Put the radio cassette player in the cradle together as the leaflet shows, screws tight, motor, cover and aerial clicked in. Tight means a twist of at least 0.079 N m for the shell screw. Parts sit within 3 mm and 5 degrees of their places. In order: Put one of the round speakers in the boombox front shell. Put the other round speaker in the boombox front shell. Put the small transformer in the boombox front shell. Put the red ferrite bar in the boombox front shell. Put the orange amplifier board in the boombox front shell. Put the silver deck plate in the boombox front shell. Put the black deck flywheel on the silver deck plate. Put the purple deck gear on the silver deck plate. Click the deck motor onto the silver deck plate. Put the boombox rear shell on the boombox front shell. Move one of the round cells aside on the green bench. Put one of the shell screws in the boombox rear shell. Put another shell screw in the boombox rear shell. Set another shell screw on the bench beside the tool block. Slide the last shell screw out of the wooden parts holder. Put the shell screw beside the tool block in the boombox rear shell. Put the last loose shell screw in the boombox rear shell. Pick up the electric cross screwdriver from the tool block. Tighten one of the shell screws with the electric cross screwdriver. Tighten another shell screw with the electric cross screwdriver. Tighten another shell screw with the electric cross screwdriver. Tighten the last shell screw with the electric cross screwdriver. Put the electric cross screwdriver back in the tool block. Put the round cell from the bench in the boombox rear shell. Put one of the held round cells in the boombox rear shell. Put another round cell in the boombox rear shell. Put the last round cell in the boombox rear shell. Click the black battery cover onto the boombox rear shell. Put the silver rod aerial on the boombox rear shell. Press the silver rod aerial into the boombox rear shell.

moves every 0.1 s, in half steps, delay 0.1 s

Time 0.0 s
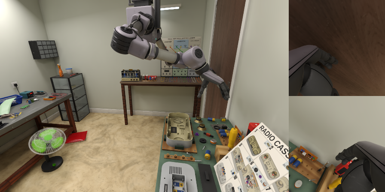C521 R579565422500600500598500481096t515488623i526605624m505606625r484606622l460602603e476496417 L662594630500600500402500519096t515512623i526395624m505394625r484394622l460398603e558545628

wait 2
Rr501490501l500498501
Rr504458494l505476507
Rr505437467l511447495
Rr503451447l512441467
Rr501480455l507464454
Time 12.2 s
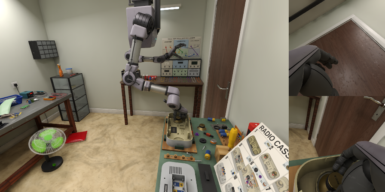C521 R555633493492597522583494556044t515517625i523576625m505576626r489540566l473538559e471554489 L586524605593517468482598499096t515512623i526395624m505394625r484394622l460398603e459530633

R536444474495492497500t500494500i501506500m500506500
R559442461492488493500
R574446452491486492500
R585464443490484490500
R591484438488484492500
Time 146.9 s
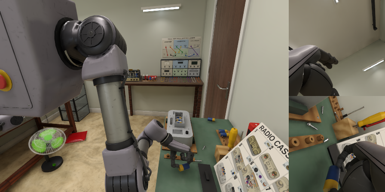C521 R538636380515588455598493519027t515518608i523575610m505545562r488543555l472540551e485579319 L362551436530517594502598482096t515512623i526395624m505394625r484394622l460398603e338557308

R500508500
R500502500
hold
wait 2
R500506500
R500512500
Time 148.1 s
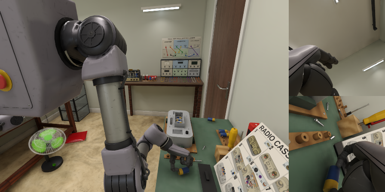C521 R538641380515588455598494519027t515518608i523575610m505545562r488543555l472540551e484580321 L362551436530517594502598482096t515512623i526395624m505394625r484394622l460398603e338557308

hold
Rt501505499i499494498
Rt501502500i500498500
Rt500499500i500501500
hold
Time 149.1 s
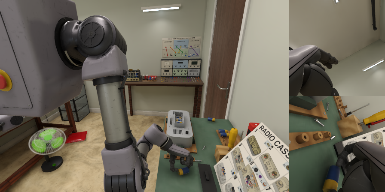C521 R538641380515588455598494520033t515514609i524579612m505545562r488543556l472540551e483579321 L362551436530517594502598482096t515512623i526395624m505394625r484394622l460398603e338557308

Rt500497505m500500507r500499505l501497506
Rt500499503m500500506r500499505l500499505
Rm500500506r500499504l500500504
Rr500498504
hold
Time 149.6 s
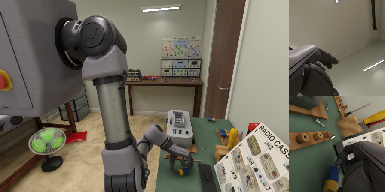C521 R538641380515588455598494520039t515510616i524583617m505544572r489541563l473538558e483579321 L362551436530517594502598482096t515512623i526395624m505394625r484394622l460398603e338557308

Rr500499502
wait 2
R500486500
R501472502t500498502i500502503
R504464502500498500500t500495507i500505508
R509462505501494502500t500494507
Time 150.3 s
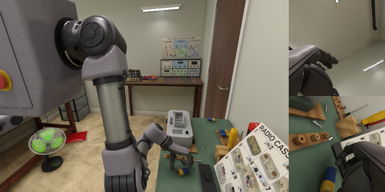C521 R538637380515588455598494520041t515508618i524585619m505544574r489540566l473538559e485579319 L362551436530517594502598482096t515512623i526395624m505394625r484394622l460398603e338557308

R518470514504482502500t500496505i500503504
R530478522505472503500
R536482525507466502500
R538484529507464502500
R539490530508464504500
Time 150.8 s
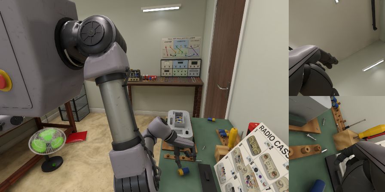C521 R545630385522590463591494540048t515503625i524590625m505544574r489540566l473538559e495574313 L362551436530517594502598482096t515512623i526395624m505394625r484394622l460398603e338557308

R540494532508464504500
R542500530508464504500
R541508529508464504500
R538514529508464504500
R536516525508466504500
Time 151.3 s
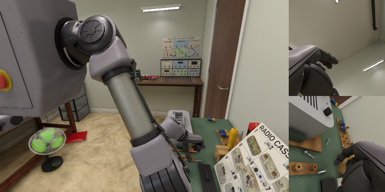C521 R555630393528593476576494565049t515503625i524590625m505544574r489540566l473538559e508567310 L362551436530517594501598482096t515512623i526395624m505394625r484394622l460398603e338557308

R530516522508470504500
R526514517507476502500
R517510512504484502500
R509506508503490500500
hold
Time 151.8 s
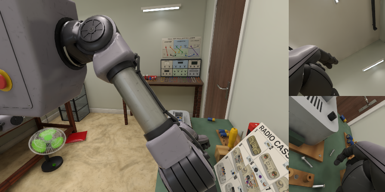C521 R563634399530595488558492581049t515503625i524590625m505544574r489540566l473538559e518561310 L362551436530517594502598482096t515512623i526395624m505394625r484394622l460398603e338557308

hold
hold
R506504508500502500500
R512508516
R519512524498506501500
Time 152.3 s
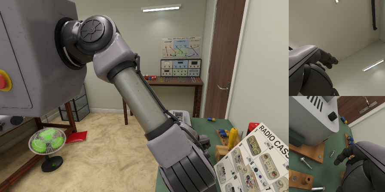C521 R565635401530595489557491582049t515503625i524590625m505544574r489540566l473538559e518562312 L362551436530517594502598482096t515512623i526395624m505394625r484394622l460398603e338557308

R521514527498506501500
R516514523500504500500
R510512513
R502514503500502500500
R500516500
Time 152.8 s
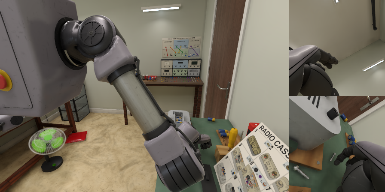C521 R568638405530595488559492580049t515503625i524590625m505544574r489540566l473538559e516567318 L362551436530517594502598482096t515512623i526395624m505394625r484394622l460398603e338557308

R500514500
R500510500
R500506500
R500504500
Rt501501500
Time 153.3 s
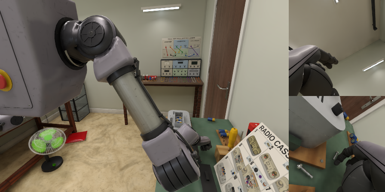C521 R568641405529595487560492580049t514502624i524590625m505544574r489540566l473538559e514568319 L362551436530517594502598482096t515512623i526395624m505394625r484394622l460398603e338557308

hold
hold
R501502504t502502500
R502502512
R503500520t502502500
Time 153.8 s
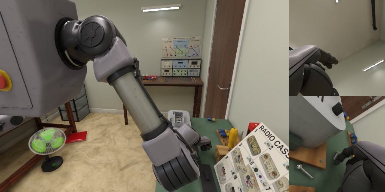C521 R569641406529595487560492580049t515503624i524590625m505544574r489540566l473538559e514568320 L362551436530517594502598482096t515512623i526395624m505394625r484394622l460398603e338557308

R504500525
R504500525t500499500
R502500519t499499500
R502500509
hold
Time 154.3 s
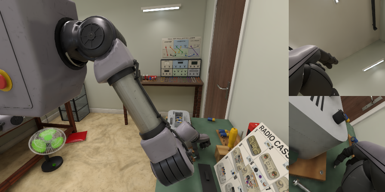C521 R569641411529595488560492580048t515503624i524590625m505544574r489540566l473538559e513571325 L362551436530517594502598482096t515512623i526395624m505394625r484394622l460398603e338557308

hold
hold
R498492501
R500484500t500501499i500498498
R500482497501500502500t500505493i500494493
R499484493502500506500t500509489i499492489
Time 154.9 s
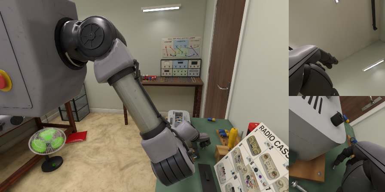C521 R569640411529595488560492580048t515504624i524589625m505544574r489540566l473538559e514571325 L362551436530517594502598482096t515512623i526395624m505394625r484394622l460398603e338557308

R498492488504502512500t500510486i499491487
R498496484506502518500t500510490i499491491
R498498478506502523500t500510495i499491496
R499498476506502526500t500510499i499491499
R499498476508502527500t500510500i499490500
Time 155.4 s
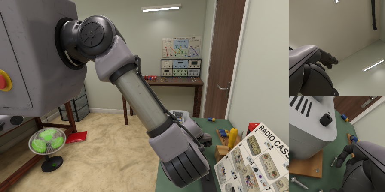C521 R568638407515599492562497578022t515521608i523572610m505544574r489540566l473538559e522562318 L362551436530517594501598482096t515512623i526395624m505394625r484394622l460398603e338557308

R496498475508504527500t500503500i500499500
R497500477507504525500t500500499i500499499m500500499r500500499l500500499
R498500481506502521500t500495500i500497500m500500501r500501500l500499500
R499500483504502518500t500499500m500500501r500500501
R499498486503500513500t500503500i499496500r500500501l500500501
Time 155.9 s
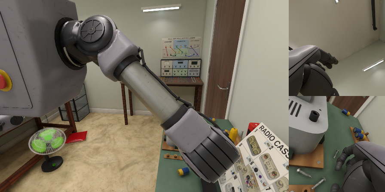C521 R567637402493600499564505577015t515524608i522565609m505544574r489540566l473537559e531551313 L362551436530517594501598482096t515512623i526395624m505394625r484394622l460398603e338557308

R498500491502500509500
R499500496502500506500t500505500
hold
R502500499t500499500
Rt501501499i500497499m500500498r500500499l500500499
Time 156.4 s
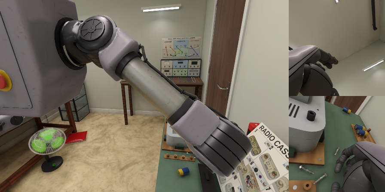C521 R566637400487599500563508577008t515530608i522562609m505544575r489540566l473538560e533548313 L362551436530517594502598482096t515512623i526395624m505394625r484394622l460398603e338557308

Rt500499500i500500501m500500499l500500499
Rt500501500i500500501
Rt500502501m500500501l500500501
Rt500502500
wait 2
R500496500
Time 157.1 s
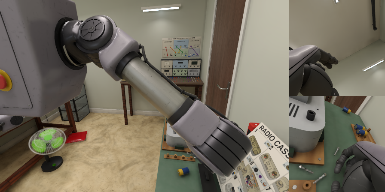C521 R566637400487599500563508577006t516531608i522561610m505544574r489540566l473538560e533548313 L362551436530517594502598482096t515512623i526395624m505394625r484394622l460398603e338557308

R498494501t500498500i500502499
R498492504500502500500t500495500i501506499
R498490507500502497500t500492500i501509500
R496492508501504494500t500490501i501510501
R496496508501506492500t500489500i501510500
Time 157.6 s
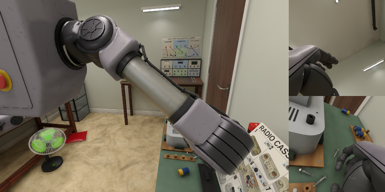C521 R566635401489599501564507576017t516525608i523569609m505544574r489540566l473538560e534547313 L362551436530517594502598482096t515512623i526395624m505394625r484394622l460398603e338557308

R495498509503508490500t500489504i501510504
R494498512501508489500t500489508i501511509
R494498512501508489500t500489512i501510512
R494498512503508490500t499491511i500505510
R495498509502508493500i500504506
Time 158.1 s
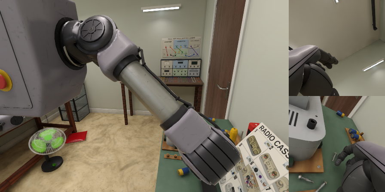C521 R565635404498600502570500571044t515507619i524587621m505544574r489540566l473538560e529553312 L362551436530517594502598482096t515512623i526395624m505394625r484394622l460398603e338557308

R496498508501506494500
R498498507501504494500t500500501
R497500505501502494500
hold
R500500503
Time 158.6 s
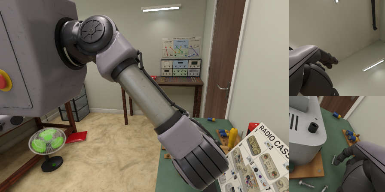C521 R564634406503600503573495568048t515504624i524589625m505544574r489540566l473538560e525558313 L362551436530517594502598482096t515512623i526395624m505394625r484394622l460398603e338557308

R501500502
hold
R499500498500502500500
hold
hold
